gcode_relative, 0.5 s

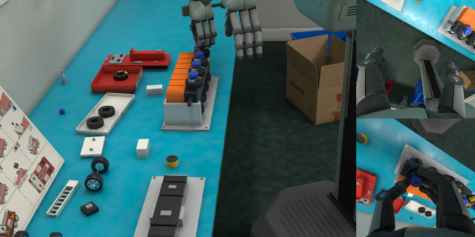R 403 -178 157, 1 0 -100, -19 98 0, 23, tips 0 -19 145, 23 13 146, 0 21 147, -23 14 146. L 420 242 318, 0 0 -100, 0 -100 0, 126, tips 0 76 145, 23 -74 147, 0 -74 147, -23 -74 147. Base. Camera 826 1428 808, -17 -86 -49, -97 24 -7

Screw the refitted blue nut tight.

T1 G91 G1 X-2.2 Y1.1 Z-0.3 A0.5 B0.1 C-59.0 S7.2
T1 M100 (thumb) 0.0 1.8 -1.0
T1 M100 (index) 0.0 -1.1 0.1
T1 M100 (middle) 0.0 -2.1 -0.1
T1 M100 (ring) 0.0 -1.3 0.0
T2 G91 G1 X-0.2 Y0.0 Z0.1
